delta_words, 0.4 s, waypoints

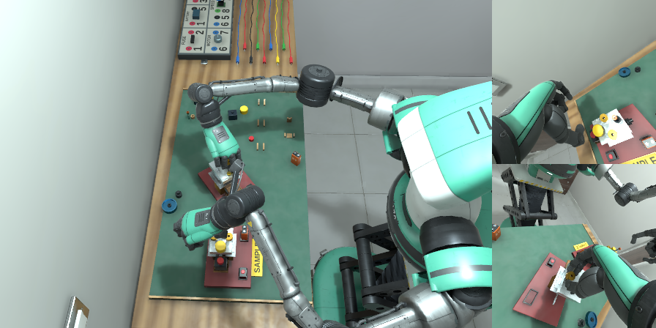R -52 1012 705, 0 100 0, 55 0 -84, 15, tips 15 29 124, 24 59 125, 6 59 126, -10 40 66, -22 39 60. L -109 943 444, 0 100 0, 100 0 -2, 38, tips 15 -10 114, 15 -83 115, 6 -43 74, -10 -41 66, -22 -39 60. Base. Camera 1157, 0 82 57, 100 0 0

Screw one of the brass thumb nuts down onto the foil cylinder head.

R away 1 cw 17 close 15t502521494i498491497m500494496r500500495l502500495 L left 1 down 1 tipaway 0 open 1t500499500i500501500m500500499r500500500l500500500 B500500500
